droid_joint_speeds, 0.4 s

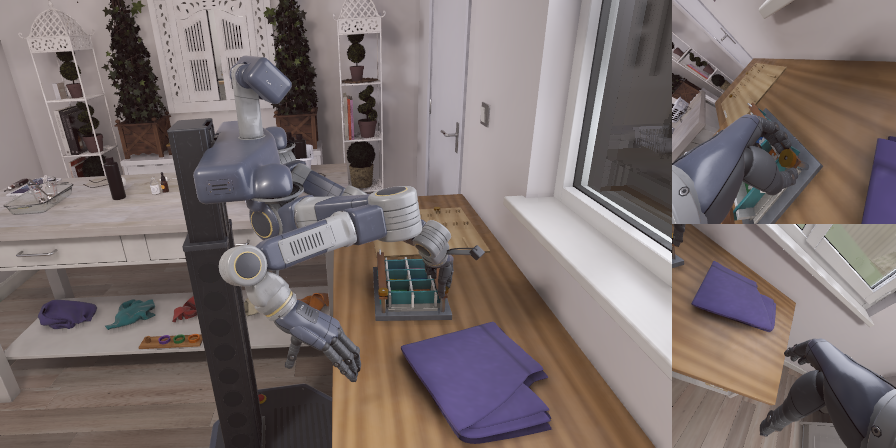R joints 44 102 89 111 -76 -115 -135, 140 -527 202, 0 0 -100, 96 -27 0, 96, tips 15 -12 123, 21 106 124, 4 106 125, -13 107 122, -28 104 102. L joints -47 77 -50 17 14 -108 117, 500 -161 93, 2 3 -100, -47 -88 -4, 31, tips 15 -24 124, 24 -70 125, 6 -70 125, -10 -40 66, -22 -39 60. Torso joints 530. Base. Camera 113 -1178 755, 10 91 -40, 99 -13 -5

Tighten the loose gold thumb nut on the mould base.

[0.00, 0.00, 0.00, 0.00, 0.00, 0.00, 0.00, 0.00, 0.000, 0.000, 0.000, 0.000, 0.000, 0.000, 0.000, 0.000, 0.000, 0.000, 0.000, 0.000, 0.000, 0.000, 0.000, 0.38, -0.27, -0.26, 0.92, 0.03, -0.02, -0.42, 0.76, 0.000, 0.007, 0.000, 0.000, 0.010, 0.000, 0.000, 0.009, 0.000, 0.000, 0.000, 0.000, 0.000, 0.000, 0.000, 0.002, 0.000, 0.000, 0.000]
